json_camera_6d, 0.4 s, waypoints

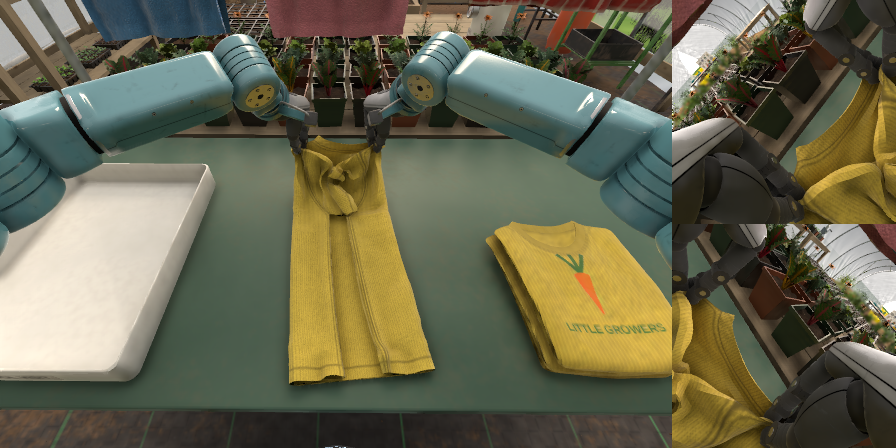R 82 -168 595, 1 58 82, -36 -76 54, 0, tips 15 37 125, 21 51 126, 1 51 126. L -76 -161 586, 0 58 82, -25 79 -56, 0, tips 13 -40 124, 22 -50 125, 5 -49 126. Base. Head 0 50. Camera 435, 0 -64 -77
{"right": {"position": [0.082, -0.168, 0.595], "rotation": [-0.931, 0.300, -0.207, -0.364, -0.759, 0.540], "gripper": 0.000, "thumb": [0.015, 0.037, 0.125], "index": [0.021, 0.051, 0.126], "middle": [0.001, 0.051, 0.126]}, "left": {"position": [-0.076, -0.161, 0.586], "rotation": [0.969, 0.203, -0.140, -0.246, 0.792, -0.559], "gripper": 0.000, "thumb": [0.013, -0.040, 0.124], "index": [0.022, -0.050, 0.125], "middle": [0.005, -0.049, 0.126]}, "base": [0.000, 0.000, 0.000], "head": [0.000, 0.874]}

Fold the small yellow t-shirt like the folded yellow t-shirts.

{"right": {"position": [0.084, -0.172, 0.533], "rotation": [-0.932, 0.310, -0.190, -0.364, -0.788, 0.497], "gripper": 0.000, "thumb": [0.019, 0.071, 0.109], "index": [0.019, 0.027, 0.114], "middle": [0.005, 0.039, 0.119]}, "left": {"position": [-0.072, -0.163, 0.525], "rotation": [0.969, 0.211, -0.129, -0.247, 0.820, -0.516], "gripper": 0.000, "thumb": [0.020, -0.073, 0.107], "index": [0.018, -0.026, 0.113], "middle": [0.005, -0.037, 0.119]}, "base": [0.000, 0.000, 0.000], "head": [0.000, 0.872]}
